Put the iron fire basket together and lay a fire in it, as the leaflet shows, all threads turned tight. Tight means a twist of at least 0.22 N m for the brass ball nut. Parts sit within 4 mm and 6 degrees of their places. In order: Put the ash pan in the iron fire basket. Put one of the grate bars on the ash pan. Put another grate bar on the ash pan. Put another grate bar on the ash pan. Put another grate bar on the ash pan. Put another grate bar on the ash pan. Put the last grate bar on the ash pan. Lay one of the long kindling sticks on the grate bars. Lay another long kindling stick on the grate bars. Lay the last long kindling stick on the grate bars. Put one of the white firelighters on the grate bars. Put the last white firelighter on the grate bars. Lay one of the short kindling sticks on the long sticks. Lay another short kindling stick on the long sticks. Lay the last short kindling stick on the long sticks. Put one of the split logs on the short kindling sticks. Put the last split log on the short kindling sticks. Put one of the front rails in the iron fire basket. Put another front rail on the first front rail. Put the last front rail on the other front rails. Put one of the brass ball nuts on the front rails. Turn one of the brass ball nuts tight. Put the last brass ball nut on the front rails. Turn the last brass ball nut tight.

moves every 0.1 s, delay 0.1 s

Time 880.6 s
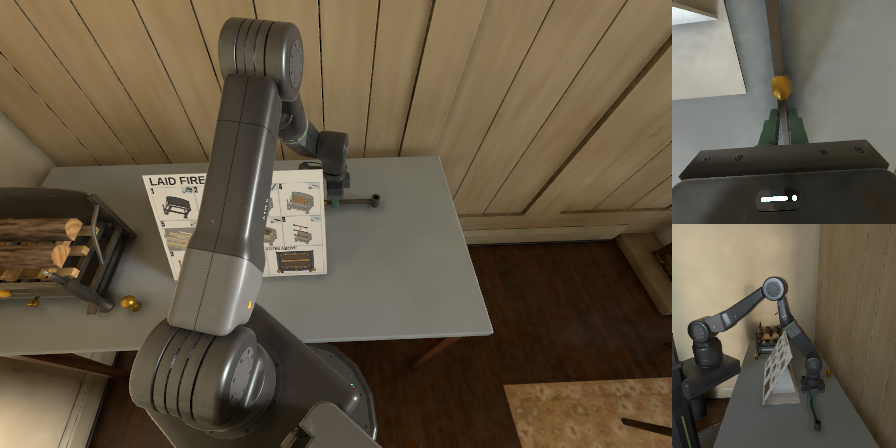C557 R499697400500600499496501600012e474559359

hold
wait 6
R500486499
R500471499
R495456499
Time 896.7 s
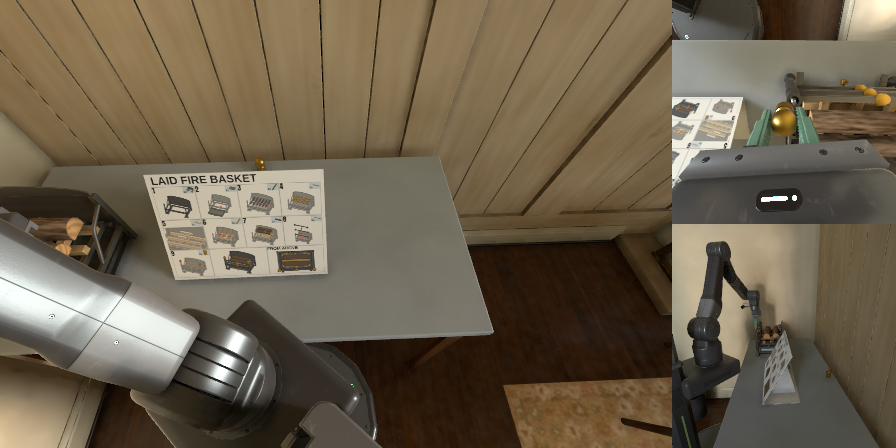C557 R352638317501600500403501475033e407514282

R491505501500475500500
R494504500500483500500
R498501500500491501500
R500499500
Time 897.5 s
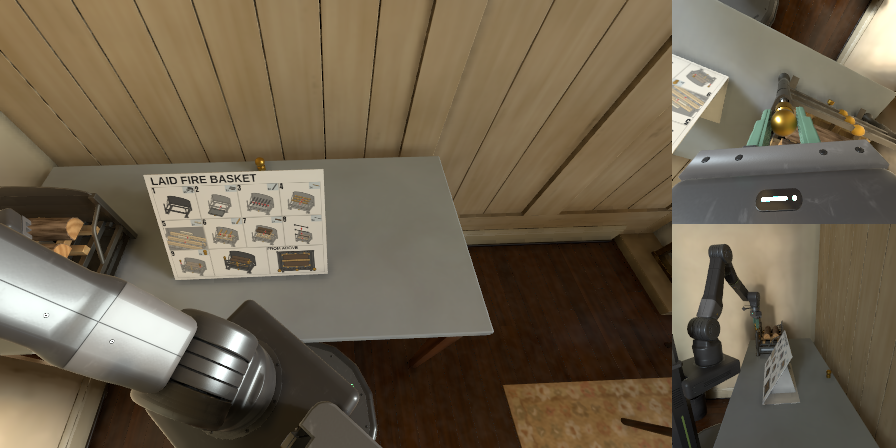C557 R349641317500600500418500442033e404516282

R503509498500474500500
R502508499500484500500
R502507499500493500500
R501506499
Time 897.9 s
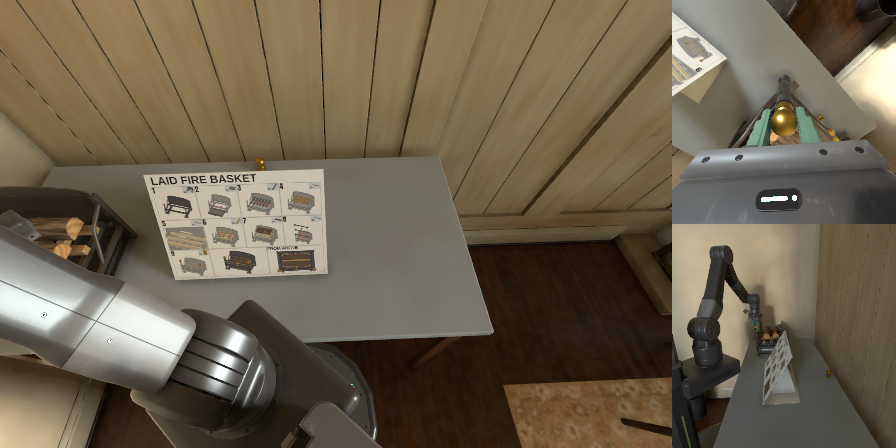C557 R350645317501600500437501423033e402518283

R501503500
hold
hold
R500500500500522501500
R500500499500544501500
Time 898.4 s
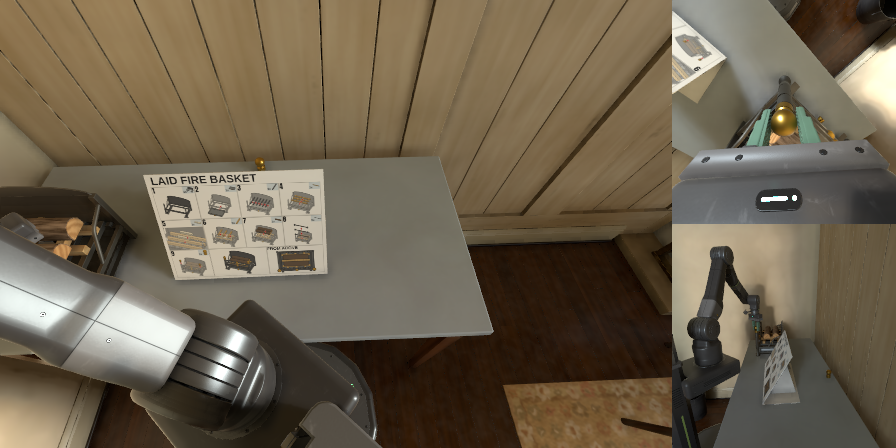C557 R350645317501600500434501425033e401518283

R500500499500553501500
R500500499500553501500
R500500499500553501500
R500500499500554501500
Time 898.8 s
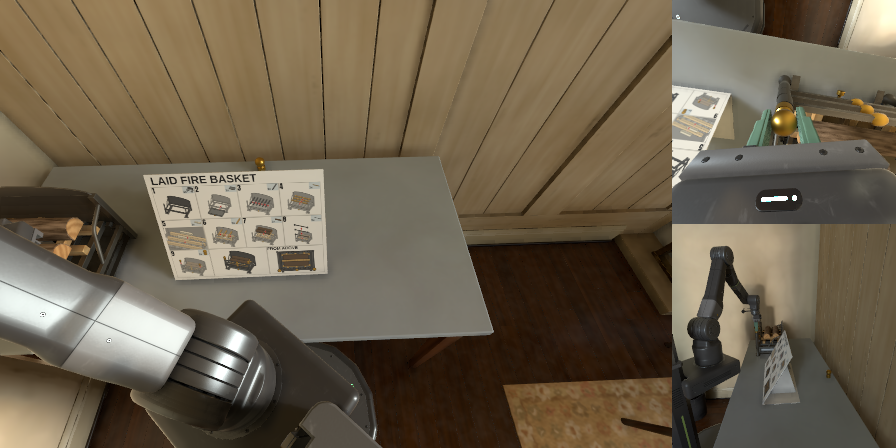C557 R349645317500600500400500492033e401518283

R500500499500554501500
R500500499500553500500
R500500499501553500500
R500500499501554500500
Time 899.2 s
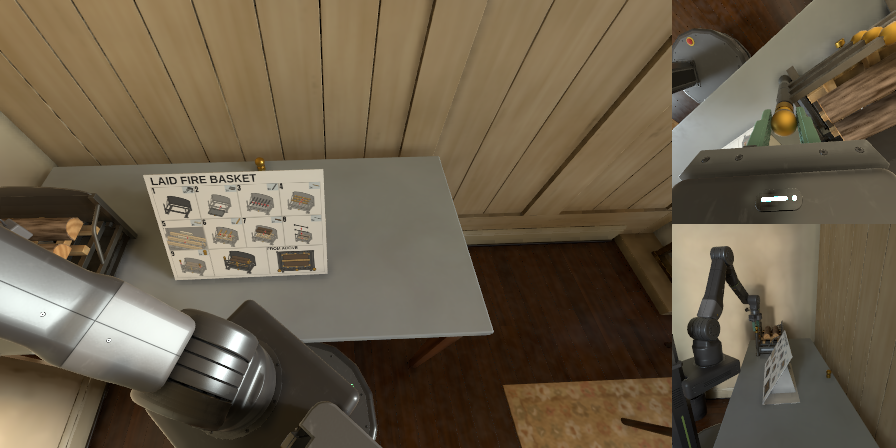C557 R349646317500600500424501565033e401518283

R500500500501554501500
R500500500501553501500
R500500500501553501500
R500500500501554500500
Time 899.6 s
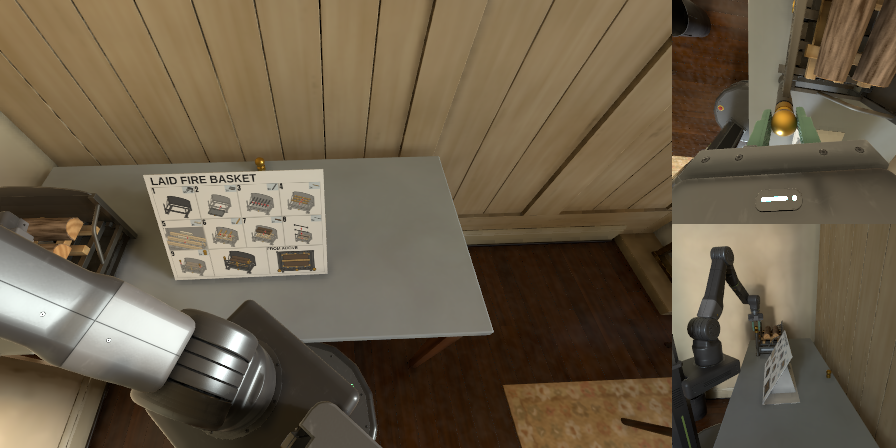C557 R349646317500600499493501600033e401518283

R500500500501554500500
R500500500501553500500
R500500500501553500500
R500500500501553500500
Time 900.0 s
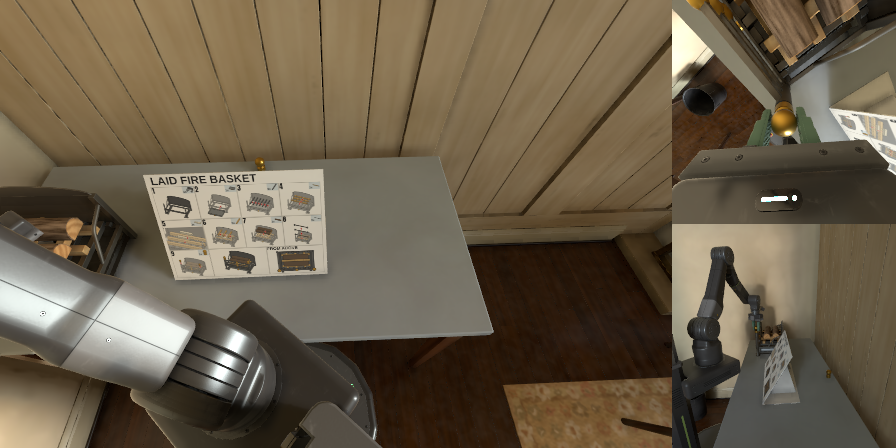C557 R349646317500600499567501575033e401518284

R500500500501554500500
R500500500501554499500
R500500500501553499500
R500500500501553499500
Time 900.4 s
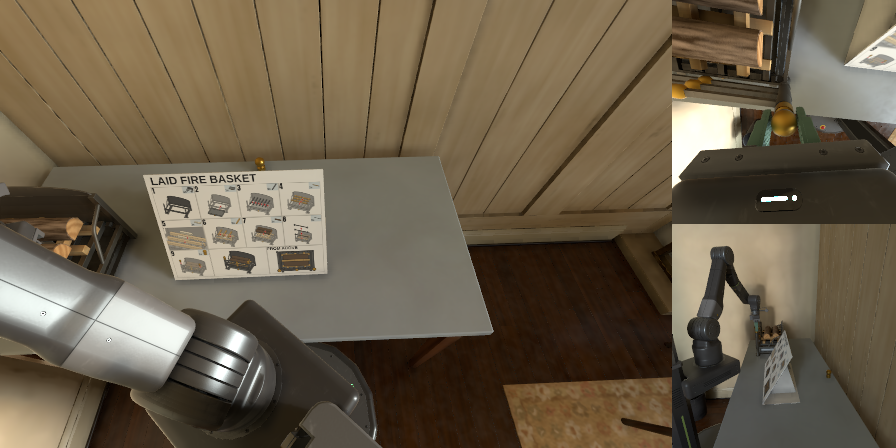C557 R349646317499600499600501504033e401518284

R500500500501553499500
R500500499500553499500
R500500499500554500500
R500500499500554500500
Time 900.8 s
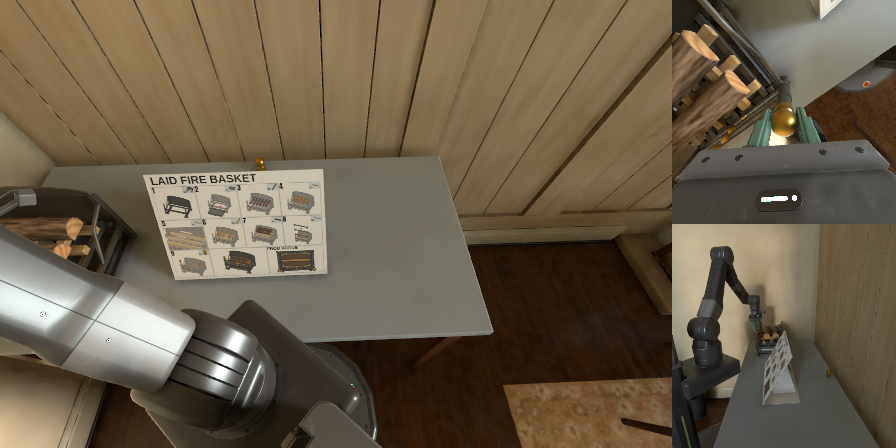C557 R349646317500600500574500432033e401518283

R500500499500553500500
R500500499500549500500
R500500500500532500500
hold
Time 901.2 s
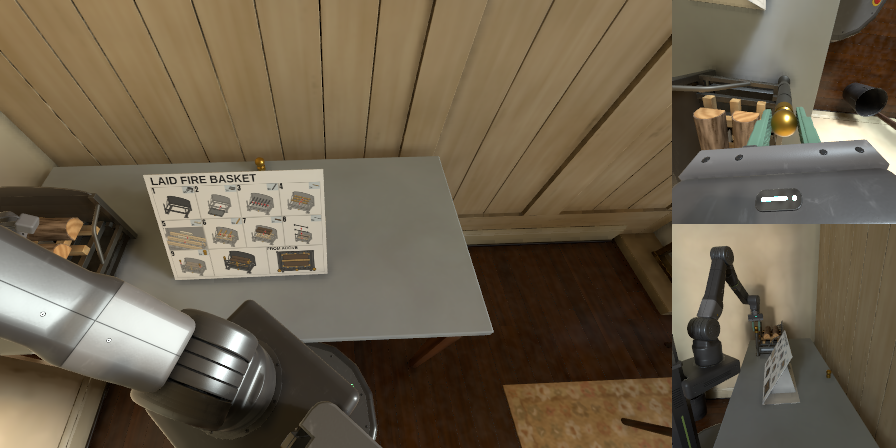C557 R350646317500600500509500400033e401518283

R500500500
hold
R501499500500500500500
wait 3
R501500500500500500510
R501500500500500500508
hold
hold
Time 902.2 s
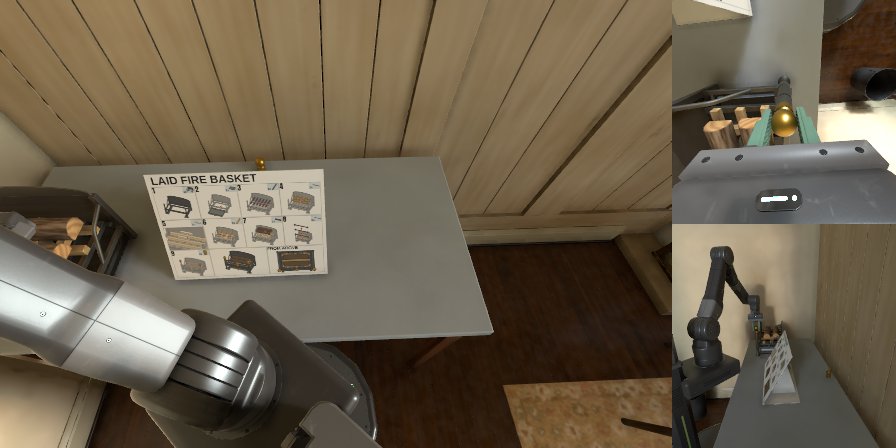C557 R350646317500600500504500400033e401518283

hold
R501499500
R501499500500498500500
R501500500500482500500
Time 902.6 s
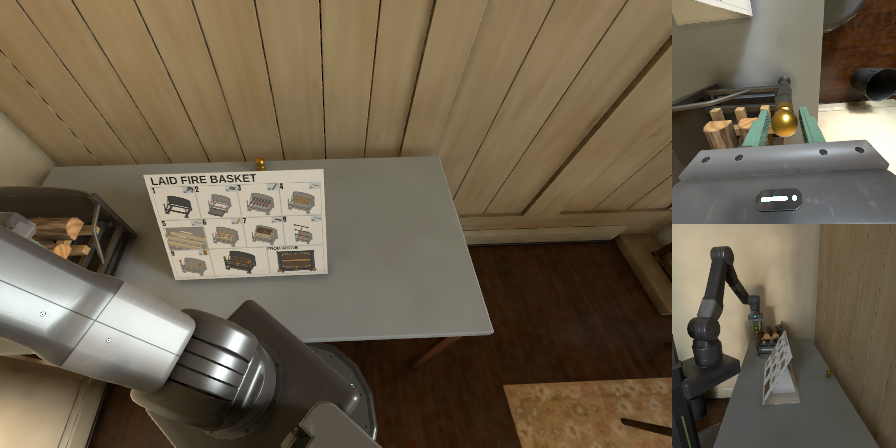C557 R350646317500600500505500400041e401518283

R500501499500461500500
R500500499500449500500
R500499500499447500500
R501499500499447500500
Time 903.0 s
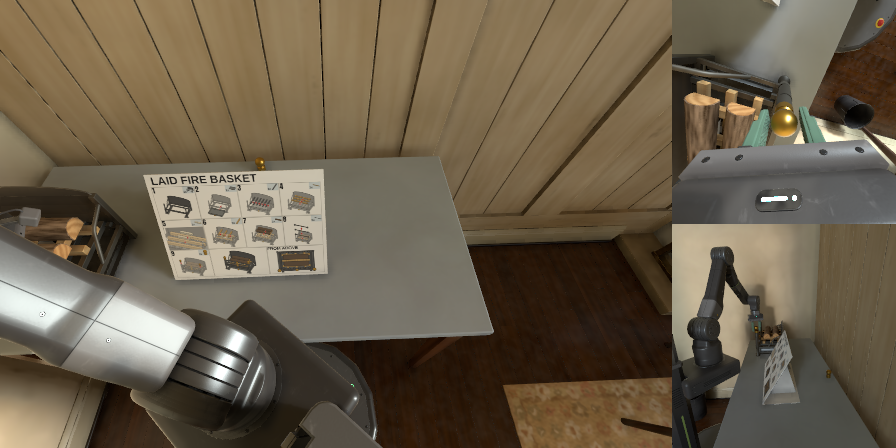C557 R349646317500600500558500419041e401518284

R501500500500447500500
R501499499500447500500
R501499499499446500500
R501499500499446500500
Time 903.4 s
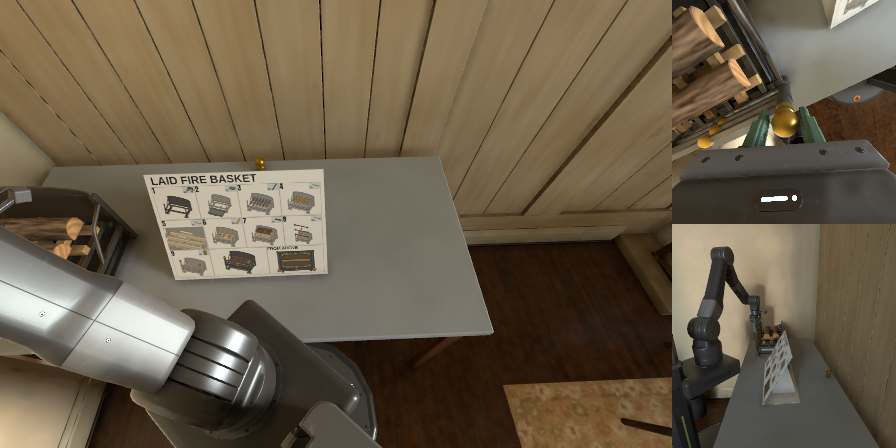C557 R349646317500600500599500484041e401518284

R501499500500447500500
R501499499500447500500
R501499499500447500500
R501500500499447500500
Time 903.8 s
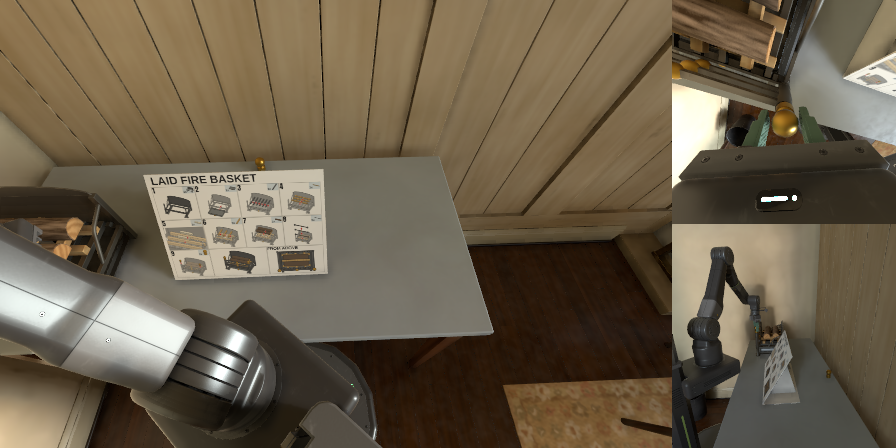C557 R349646317500600500580500559041e401518283

R501500500499447500500
R501499500500446500500
R501499499500446501500
R501499499500447500500
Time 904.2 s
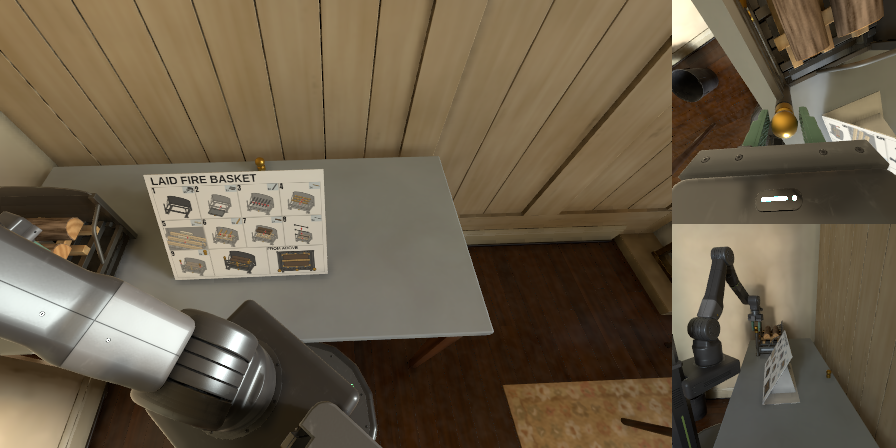C557 R349646317500600500514500599041e401518283

R502499500500447500500
R502499500500447500500
R502499500499447500500
R501500499499447500500
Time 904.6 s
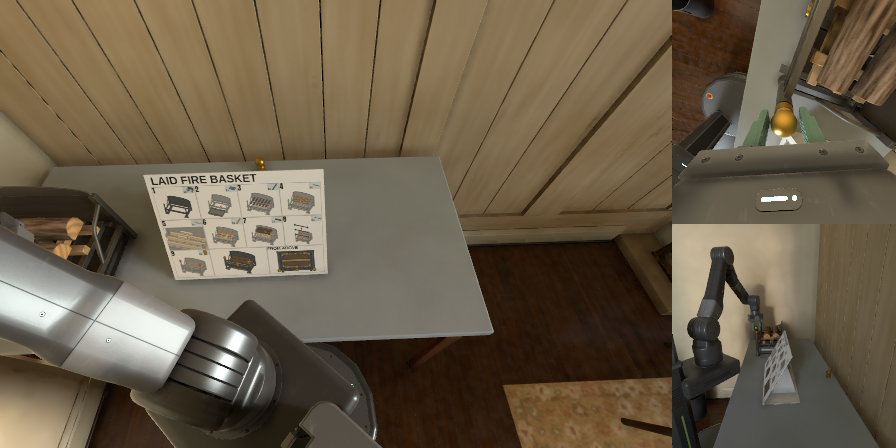C557 R349646317500600500439500580041e401518283

R501500500500447500500
R501499500500446500500
R501499500500446500500
R501499500500447501500
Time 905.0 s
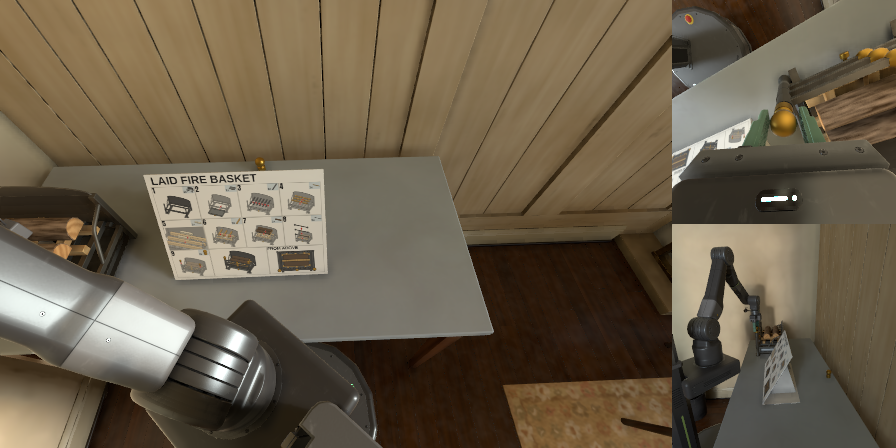C557 R349646317501600500401501512041e401518283

R501499499500447501500
R501499499500447500500
R501500500500448500460
R501500500499464500500
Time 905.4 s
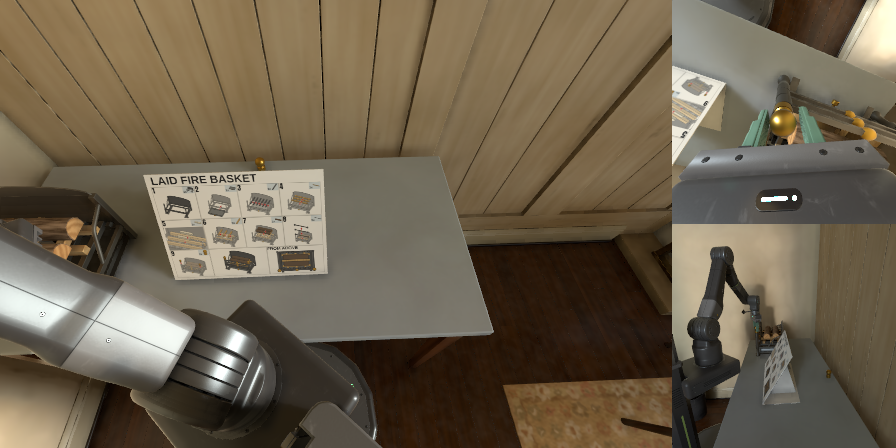C557 R349646317500600500421500438041e401518283

hold
R500499499500497500500
R500499499500501500500
R500499499500518500500
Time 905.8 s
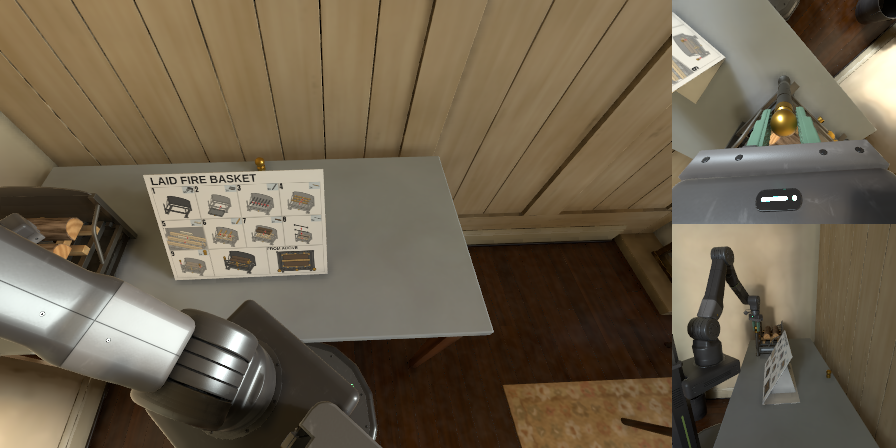C557 R349646317500600500437500422033e400518283

R500499499501540500500
R500499499501551500500
R500499499501554500500
R500499499501555500500
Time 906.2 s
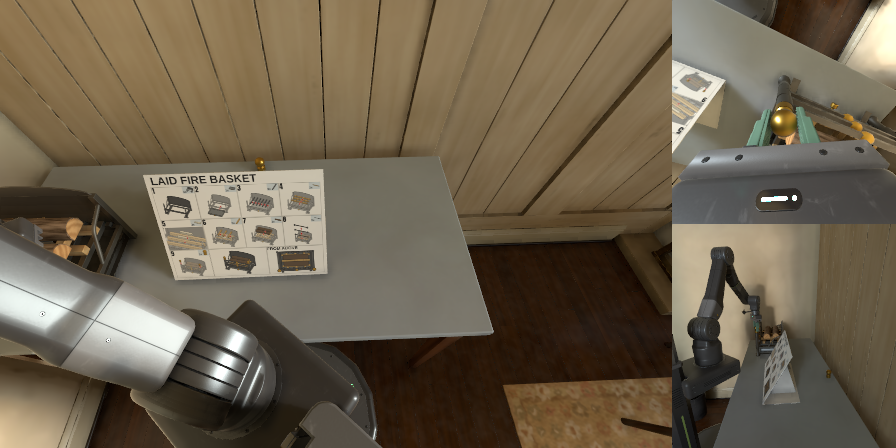C557 R349646317500600500405500468033e400518283

R500499499501555500500
R500499499500554500500
R500499499500554500500
R500499499500555500500
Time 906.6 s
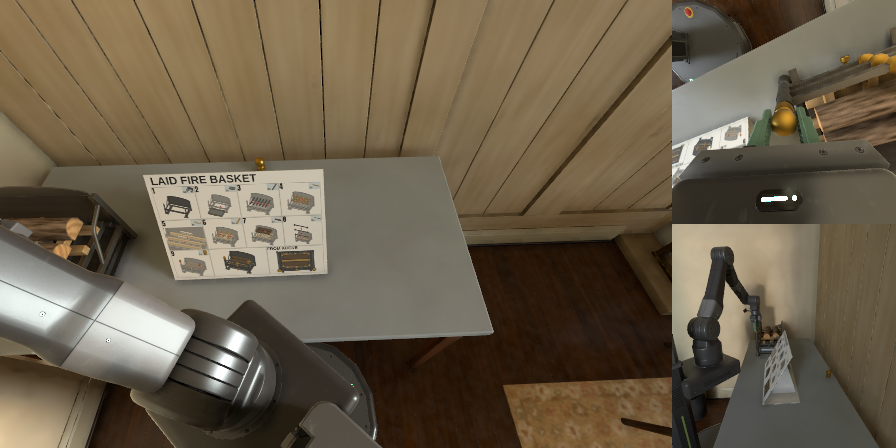C557 R349646317500600500411500545033e401518283

R500499499500555500500
R500499499500555500500
R500499499500554500500
R500499499501554500500
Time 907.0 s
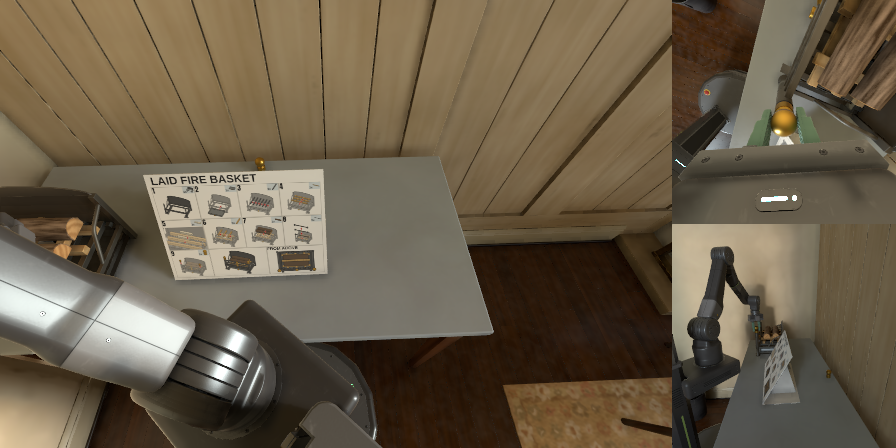C557 R349646317500600500470500595033e401518283

R500499499501555500500
R500499499501555500500
R500499500501555500500
R500499500501554500500
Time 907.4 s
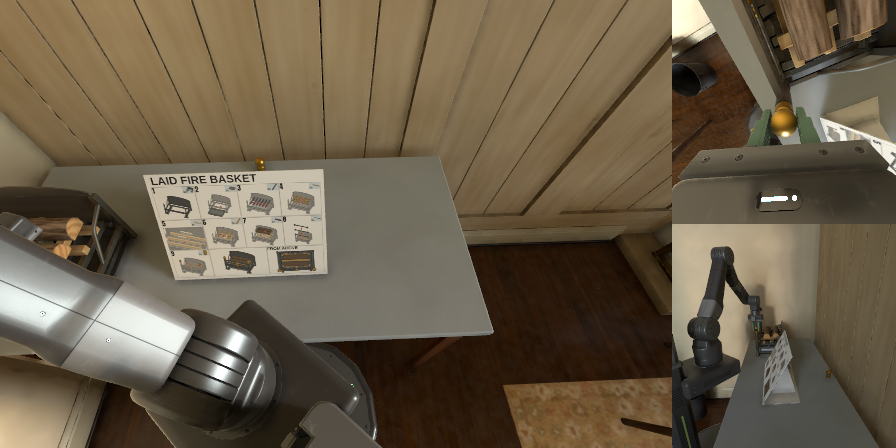C557 R349646317500600499546501589033e401518283

R500499500501554500500
R500499500501555500500
R500499500501555499500
R500499500501554499500
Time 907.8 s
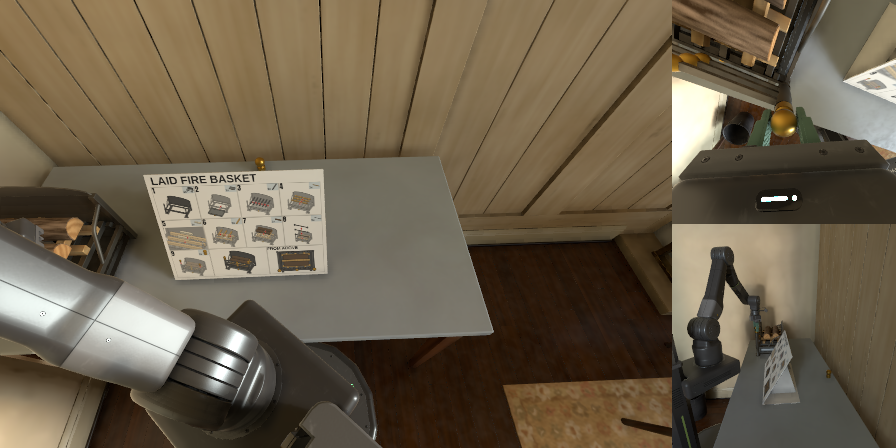C557 R349646317499600499596501529033e401518284

R500499500501554499500
R500499500500555499500
R500499500500555499500
R500499500500554500500
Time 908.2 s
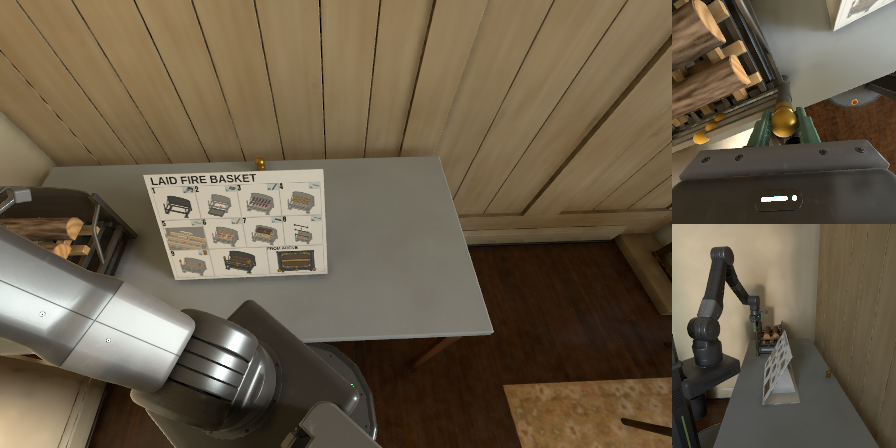C557 R349646317500600500588500452033e400518284

R500499500500554500500
R500499500500554500500
R500499499500553500500
R501499499500536500500
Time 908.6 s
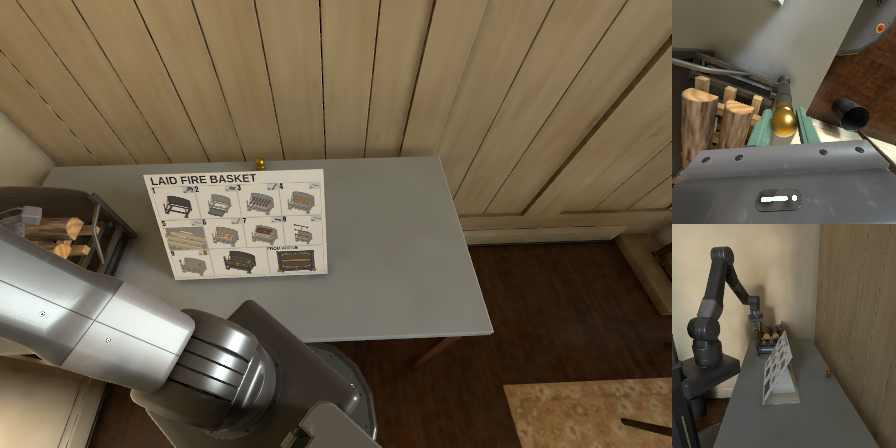C557 R349647317500600500528500404033e400518284

R501499499500515500500
hold
hold
R501499500500500500510
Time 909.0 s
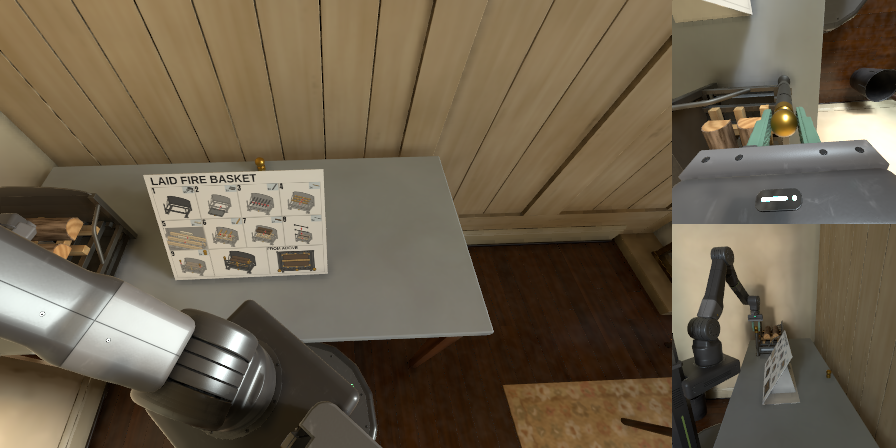C557 R349647317500600500505500400033e401518283

R501499500500500500508
hold
hold
R501499499500499500500
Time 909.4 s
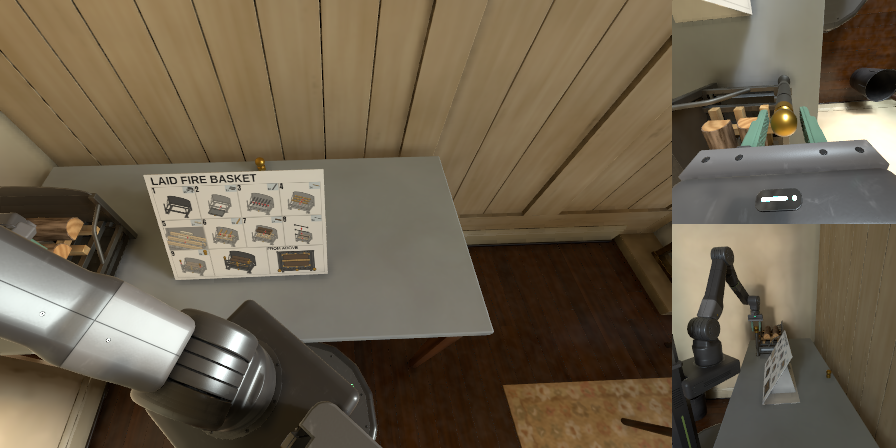C557 R349646317500600500505500400043e401518284

R501499499500482500500
R501499500500461500500
R501499500500450500500
R501500500500447500500
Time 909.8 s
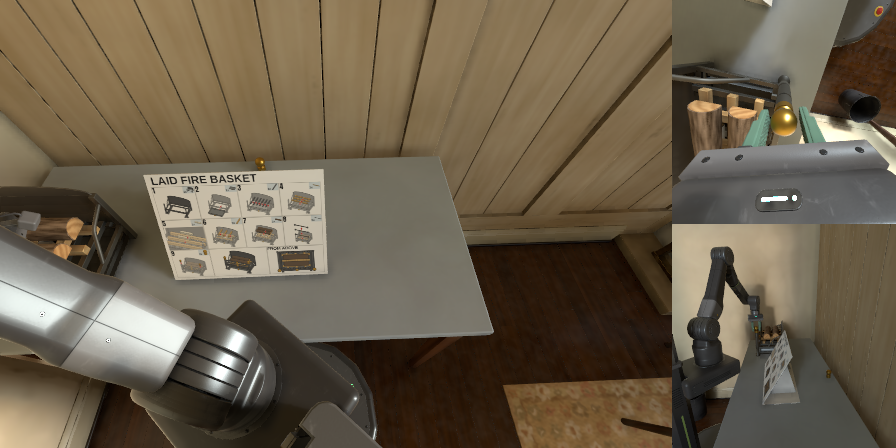C557 R349646317500600500550500413041e401518283

R501500499500447500500
R501499499499447500500
R501499500499447500500
R501499500500447500500
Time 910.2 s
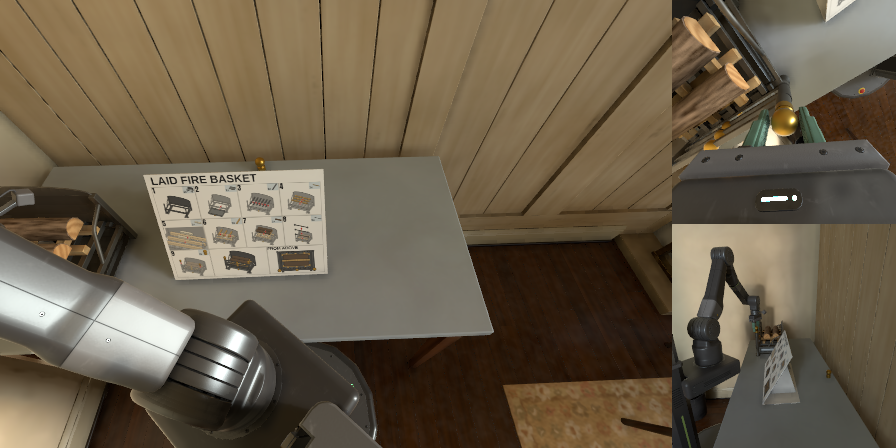C557 R349646317500600500597500475041e400518284

R501499500500446500500
R501499500500446500500
R502499500500447500500
R502500499499447500500
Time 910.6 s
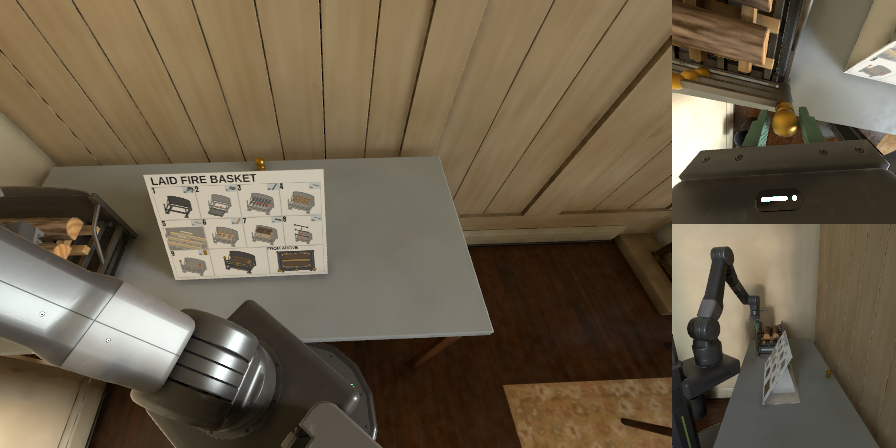C557 R349646317500600500586500551041e401518283

R501499499499447500500
R501499500500447500500
R501499500500447500500
R501500500500446500500
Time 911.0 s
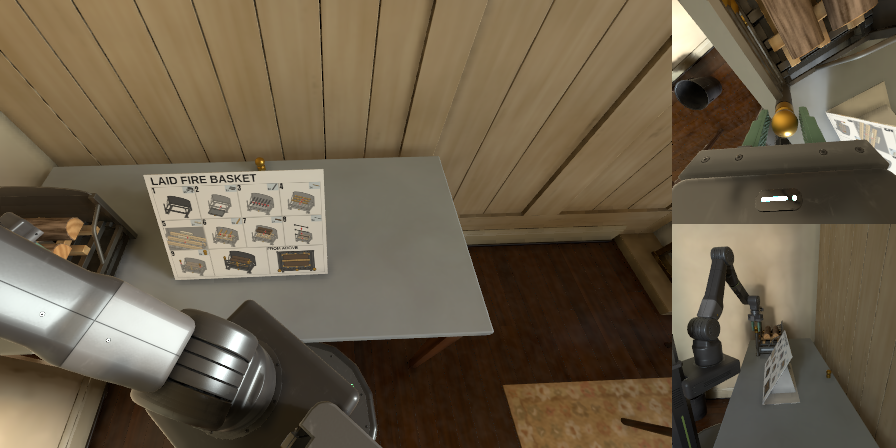C557 R349646317500600500524500597041e400518283

R501500500500446500500
R501499500500447500500
R501499500500447500500
R501499500499447500500
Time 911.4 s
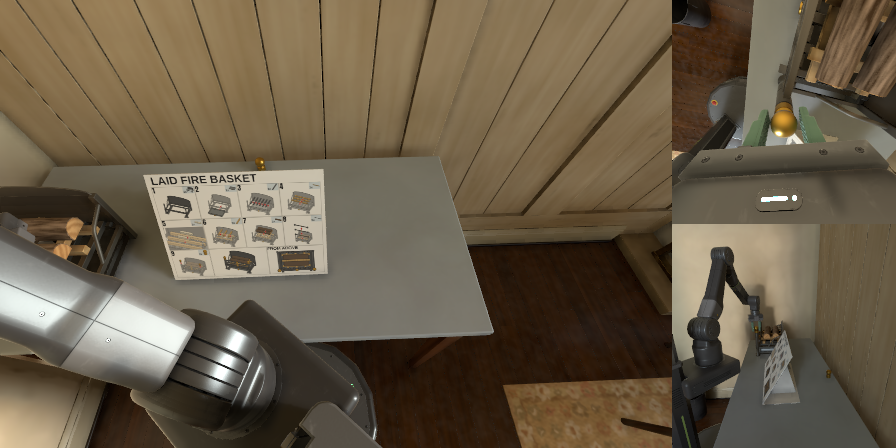C557 R349646317500600500447500585041e400518283

R501499499499447500500
R501499499500447500500
R502499500500446501500
R502499500500446501500
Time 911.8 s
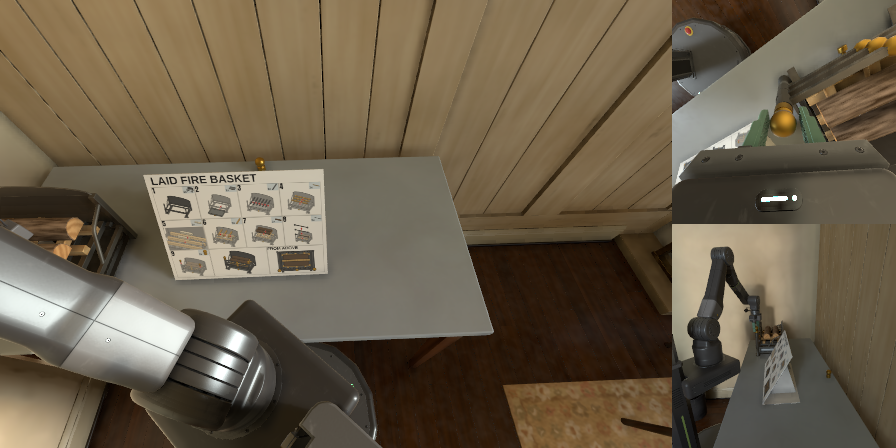C557 R349646317500600500402500522041e401518284

R501499500500447500500
R501500499500447500500
R501500500500447500500
R501499500500448500460
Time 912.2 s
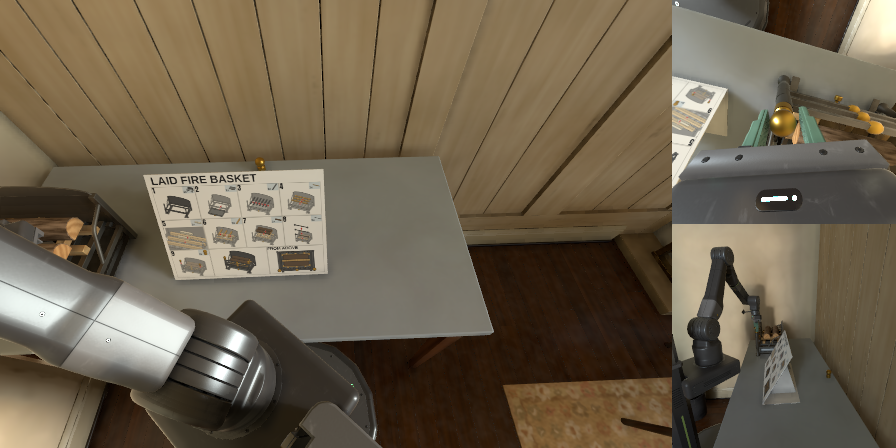C557 R349647317500600500416500446041e401518283

R501499500500464500500
hold
hold
R500499499499500500500
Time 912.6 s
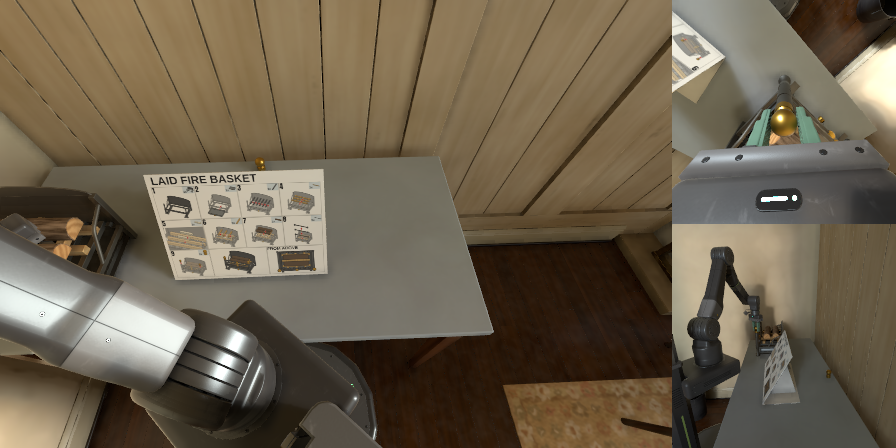C557 R349646317500600500437500423033e400518283

hold
R500499499500501501500
R500499499500518501500
R500499499500539501500
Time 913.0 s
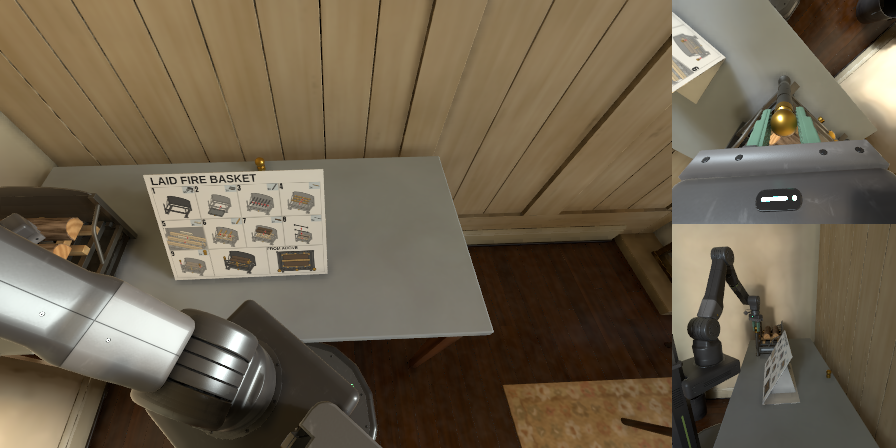C557 R349646317500600500430500429033e400518283

R500499499500551500500
R500499499500554500500
R500499499500554500500
R500499499501554500500
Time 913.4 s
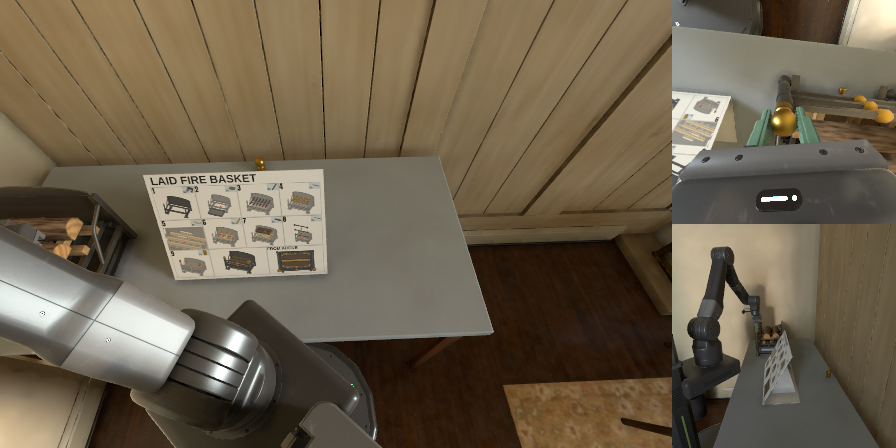C557 R349647317500600499400500497033e400518284

R500499499501555500500
R500499499500555500500
R500499499500554500500
R500499499500554500500
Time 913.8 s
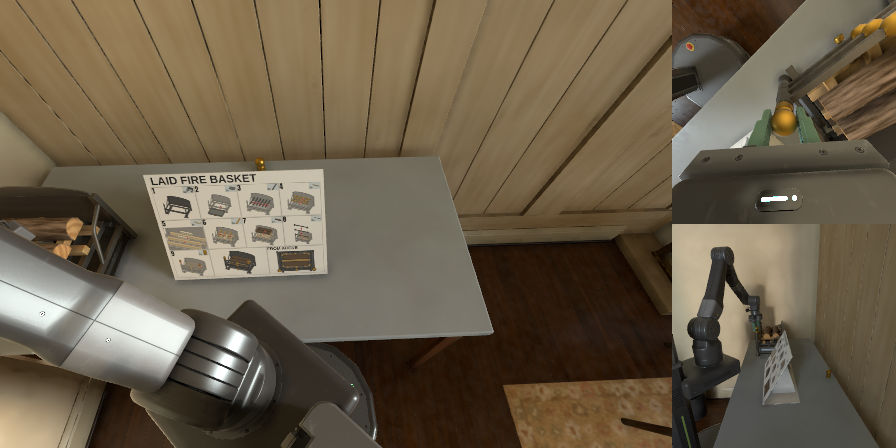C557 R349647317500600500428501569033e400518284

R500499499501555500500
R500499499501555500500
R500499499501554501500
R500499499501554501500
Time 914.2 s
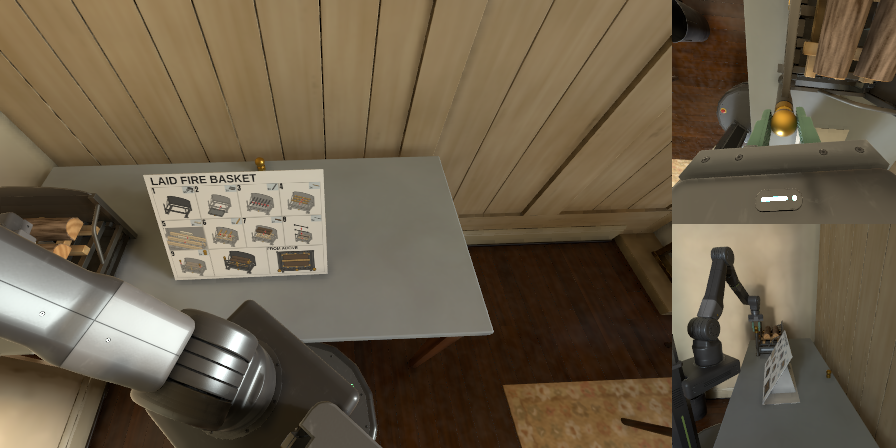C557 R350647317500600499499501600033e400518284

R500499500501554500500
R500499500501555500500
R500499500501555500500
R500499500501554500500
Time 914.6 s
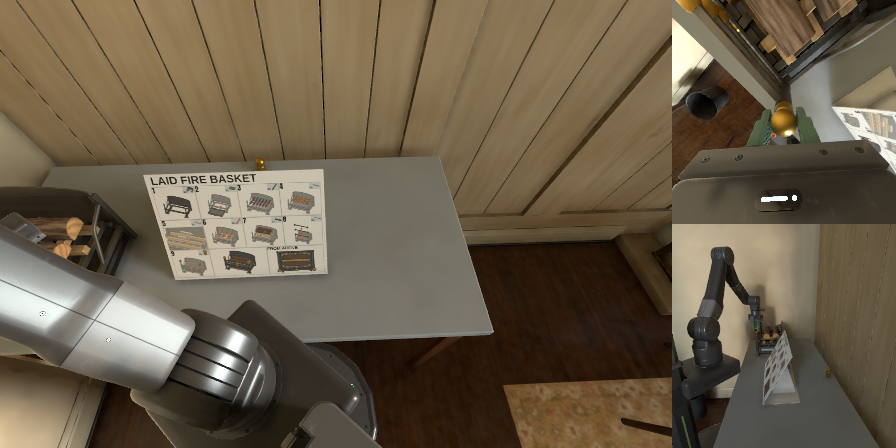C557 R349647317500600499571501571033e400518284

R500499500501554499500
R500499500501554499500
R500499500501554499500
R500499500501554499500
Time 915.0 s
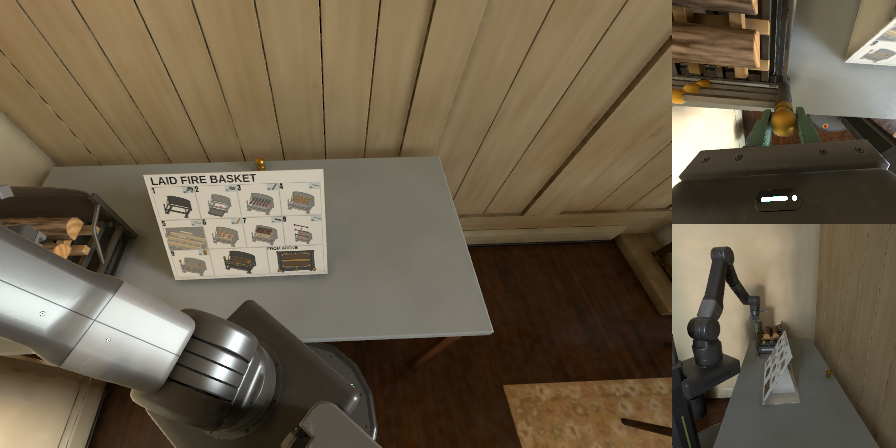C557 R349647317500600500600500500033e400518284

R500499500500554499500
R500499500500554499500
R500499500500555500500
R500499500500555500500
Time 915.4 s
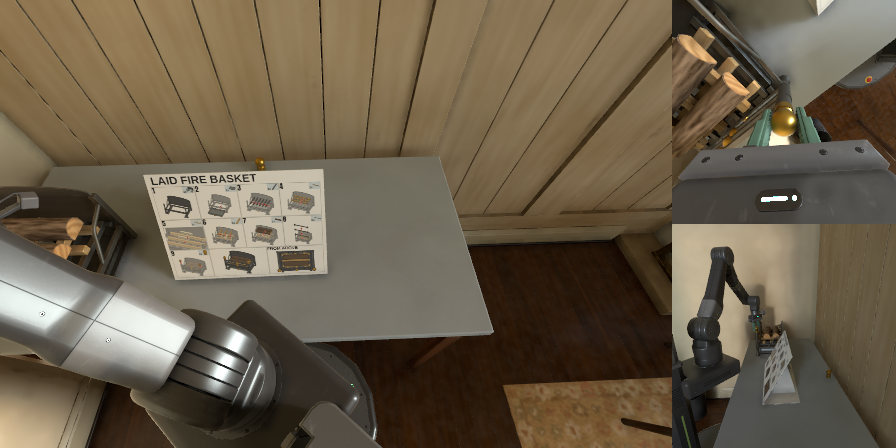C557 R349647317500600500570500428033e400518284

R500499500500554500500
R501499500500552500500
R501499500500536500500
R501499499500515500500
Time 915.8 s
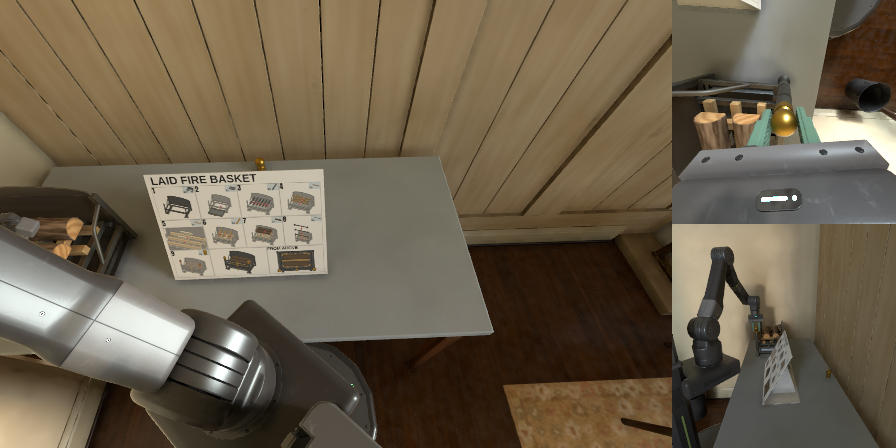C557 R349647317500600500508500400033e400518284

hold
hold
R501499499500500500510
R501499500500500500508
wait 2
